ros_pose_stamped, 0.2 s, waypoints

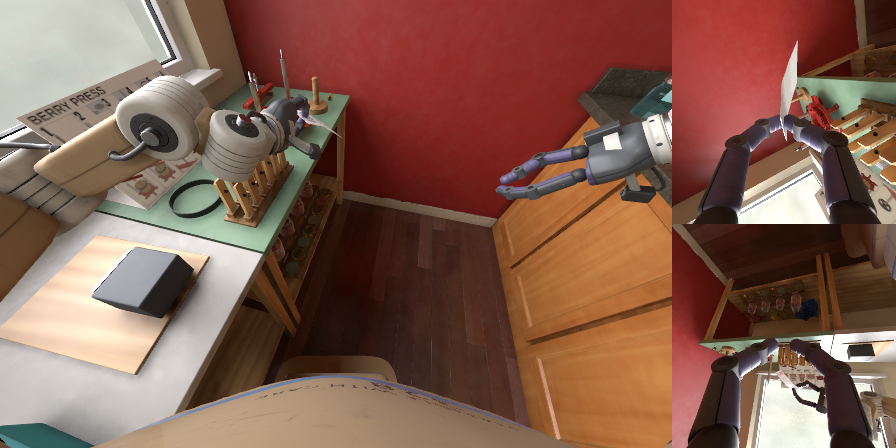R 399 -302 1047, 38 51 -77, -83 56 -4, 13, tips 0 -15 146, 0 15 147. L 572 69 1080, 92 -26 -29, -17 38 -91, 0, tips 0 6 145, 0 -5 146. Base. Head 0 52. Camera 100 -1 1312, 62 0 -79, 0 -100 0
right_pose: {position: {x: 0.3988, y: -0.3023, z: 1.0472}, orientation: {x: -0.448, y: 0.828, z: 0.140, w: 0.306}}
right_gripper: {position: 0.0130}
right_thumb: {thumb_x: 0.0000, thumb_y: -0.0151, thumb_z: 0.1457}
right_index: {index_x: 0.0000, index_y: 0.0146, index_z: 0.1466}
left_pose: {position: {x: 0.5719, y: 0.0690, z: 1.0796}, orientation: {x: -0.374, y: 0.709, z: -0.411, w: 0.434}}
left_gripper: {position: 0.0000}
left_thumb: {thumb_x: 0.0000, thumb_y: 0.0064, thumb_z: 0.1449}
left_index: {index_x: 0.0000, index_y: -0.0054, index_z: 0.1458}
base: {forward: 0.0000, left: 0.0000, turn_left: 0.000}
head: {pan: 0.001, tilt: 0.901}

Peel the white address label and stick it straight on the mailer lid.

right_pose: {position: {x: 0.3993, y: -0.3028, z: 1.0467}, orientation: {x: -0.448, y: 0.828, z: 0.141, w: 0.306}}
right_gripper: {position: 0.0135}
right_thumb: {thumb_x: 0.0000, thumb_y: -0.0153, thumb_z: 0.1457}
right_index: {index_x: 0.0000, index_y: 0.0148, index_z: 0.1463}
left_pose: {position: {x: 0.5722, y: 0.0682, z: 1.0794}, orientation: {x: -0.374, y: 0.710, z: -0.411, w: 0.434}}
left_thumb: {thumb_x: 0.0000, thumb_y: -0.0007, thumb_z: 0.1413}
left_index: {index_x: 0.0000, index_y: 0.0086, index_z: 0.1386}
base: {forward: 0.0038, left: -0.0046, turn_left: 0.048}
head: {pan: 0.004, tilt: 0.899}
